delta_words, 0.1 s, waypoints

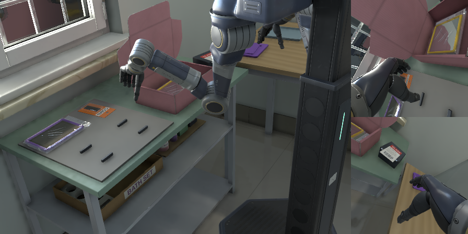R 378 607 1619, 0 100 0, -68 0 73, 96, tips 15 -12 123, 21 106 124, 4 106 125, -13 107 122, -28 104 102. L -199 623 1273, -24 97 6, 24 11 -97, 76, tips 15 0 124, 21 -91 125, 4 -91 125, -12 -91 121, -28 -93 108. Base. Camera 747, -4 51 86, 100 7 0

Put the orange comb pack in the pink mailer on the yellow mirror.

R right 0 L left 20 down 2 near 5 cw 5 tipleft 2 close 4t500496500i500502501m500500500r500500500l500500500 B500500499
